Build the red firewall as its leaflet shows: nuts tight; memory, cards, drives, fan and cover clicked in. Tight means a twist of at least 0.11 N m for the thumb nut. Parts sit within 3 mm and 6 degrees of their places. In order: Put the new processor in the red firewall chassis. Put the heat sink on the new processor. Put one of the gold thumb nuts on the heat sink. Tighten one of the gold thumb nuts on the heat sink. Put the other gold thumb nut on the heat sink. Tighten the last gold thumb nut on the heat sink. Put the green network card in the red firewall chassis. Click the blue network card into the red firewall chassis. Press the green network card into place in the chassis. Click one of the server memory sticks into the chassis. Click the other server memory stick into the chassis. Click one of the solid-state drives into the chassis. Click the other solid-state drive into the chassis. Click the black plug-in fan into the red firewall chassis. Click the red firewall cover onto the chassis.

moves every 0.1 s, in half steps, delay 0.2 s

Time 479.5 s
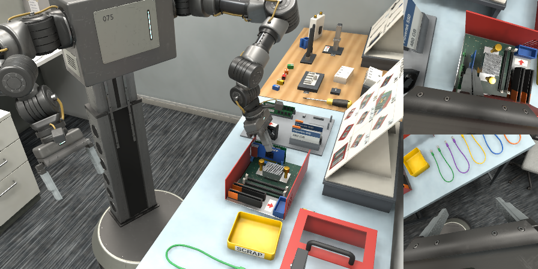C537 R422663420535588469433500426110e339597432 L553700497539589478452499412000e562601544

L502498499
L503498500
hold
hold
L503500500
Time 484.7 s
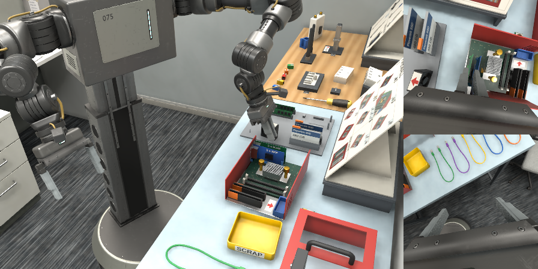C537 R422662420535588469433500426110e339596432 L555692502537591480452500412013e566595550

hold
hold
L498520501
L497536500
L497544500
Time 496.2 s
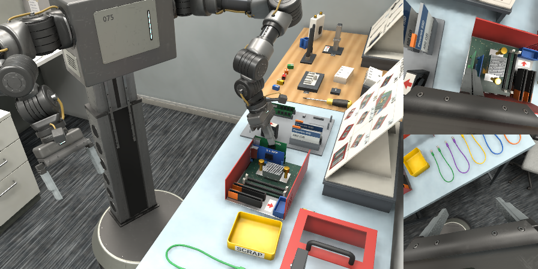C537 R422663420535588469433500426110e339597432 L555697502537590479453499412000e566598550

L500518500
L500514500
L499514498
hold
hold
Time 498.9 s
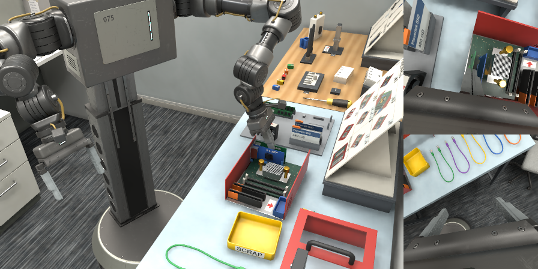C537 R422663420535588469433500426110e339597432 L556702502538590479453500412000e565602549

L494496499501500502512
hold
hold
hold
hold
hold
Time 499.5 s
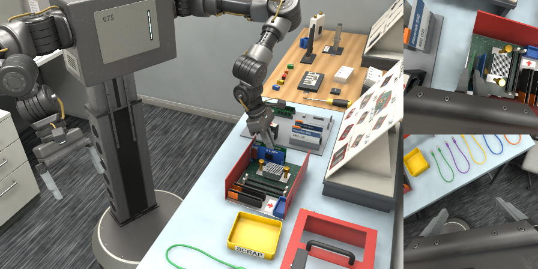C537 R422662420535588469433500426110e339597432 L555701502538590480453500412013e565602548

L503486500
L501462502
L504436512
L506422533501500502500
L515430561e525440561
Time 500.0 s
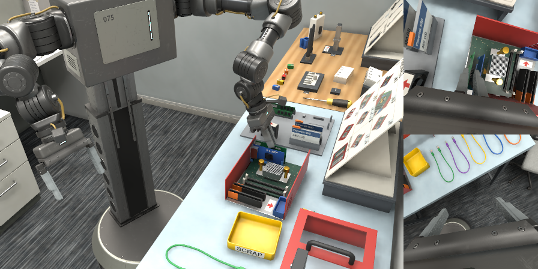C537 R422663420535588469433500426110e339597432 L555697502538590480453500412013e565599549

L520454589502498503500
L525480610502498503500
L527496616502498503500
L528504618502498503500
L526510617502498503500
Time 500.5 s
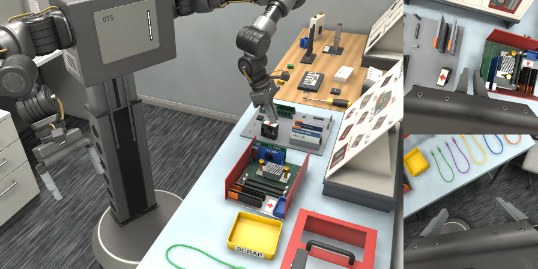C537 R422663420535588469433500426110e339597432 L559685520536591481453500412013e571589565

L526516617504498505500e519518639
L524520616e510524646
L526526614504498505500
L523532614e482552666
L525540610501498504500e472556666
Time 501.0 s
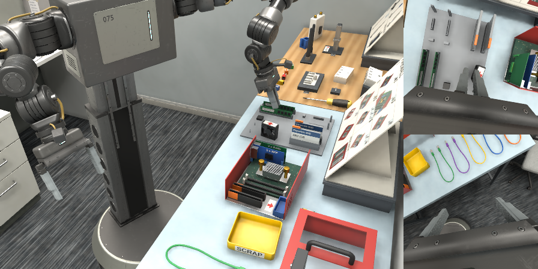C537 R422663420535588469433500426110e339597432 L566688548533593483454500411013e577592596

L523550607e456554658
L520558589502498503500e460544623
L513560559
L509550533
L504528512
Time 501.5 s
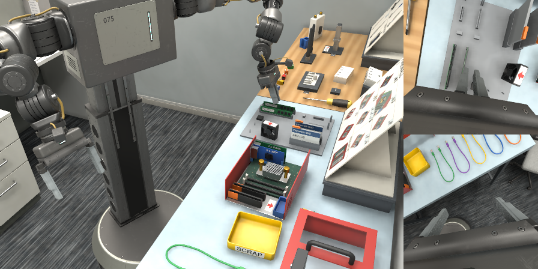C537 R422662420535588469433500426110e339597432 L571699572531594484456499410013e570605633

L501506502
hold
L498500501
L498502501
L500514500
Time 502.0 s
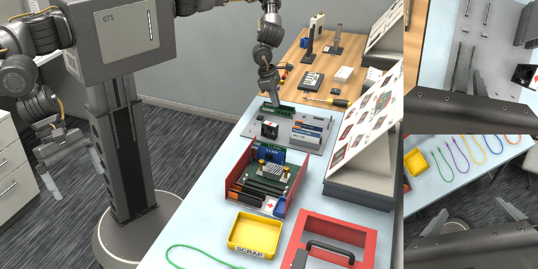C537 R422663420535588469433500426110e339597432 L572704575531594485456500410013e568607637

L502526499
L500532500
L500530500
L500524500
L500520500
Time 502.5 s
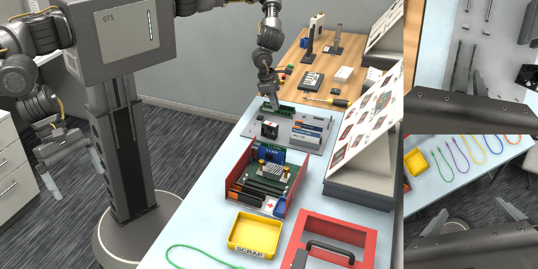C537 R422663420535588469433500426110e339597432 L572709575531594485456500410013e569608636

L500512500
hold
hold
L498500501500500500488
hold
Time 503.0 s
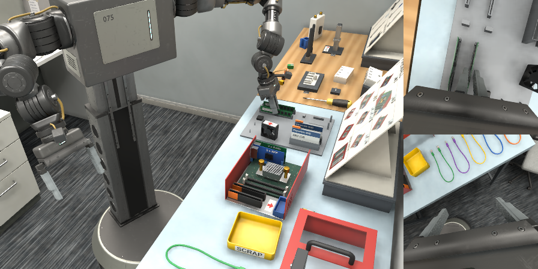C537 R422663420535588469433500426110e339597432 L572712575531594485456500410013e570609634

hold
hold
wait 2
L500482500
L499462496
L495442479
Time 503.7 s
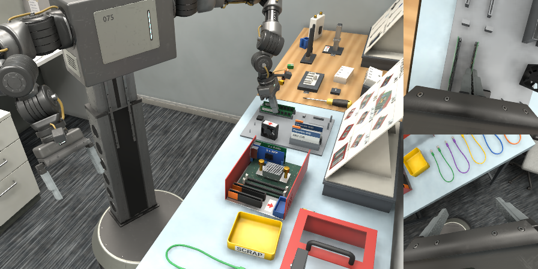C537 R422663420535588469433500426110e339597432 L572712575531594485456500410002e570609634

L490432455
L483432428
L479440406
L475450390500502500500
L473458384
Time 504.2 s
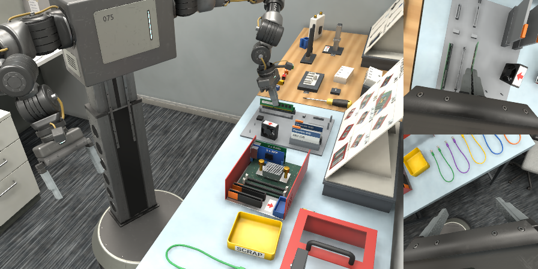C537 R422662420535588469433500426110e339597432 L569698566531594484456499410002e572606629

L470464383e518464341
L471470385e504456342
L471476385e491458351
L470480381500502500500e479460355
L470484381e471460368
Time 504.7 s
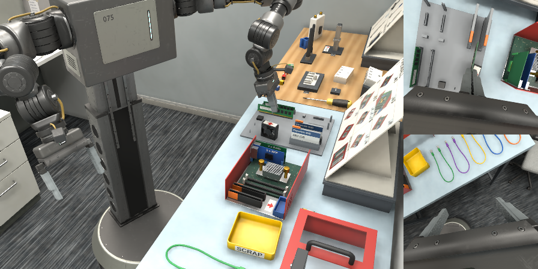C537 R422662420535588469433500426110e339597432 L563689538531594484455500411002e578598594

L472488380e463470374
L472492382
L469498382500502500500
L469502382
L470508381
